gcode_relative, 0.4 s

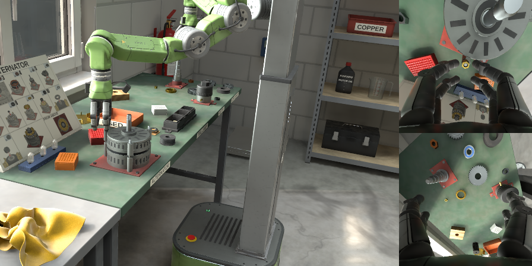R 398 -412 242, 0 0 -100, -87 49 0, 126, tips 19 -83 141, 18 82 142, -18 83 142, -18 -83 141. L 369 495 114, 0 0 -100, -38 92 0, 23, tips 18 20 147, 18 -20 146, -18 -19 146, -18 19 147. Base. Camera -297 1672 614, 26 -90 -36, -95 -30 8

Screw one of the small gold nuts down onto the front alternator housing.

T2 G91 G1 X-9.9 Y8.1 Z-0.2 A-0.1 B0.0 C45.7 S23.5
T2 M100 (thumb) 0.0 1.0 0.3
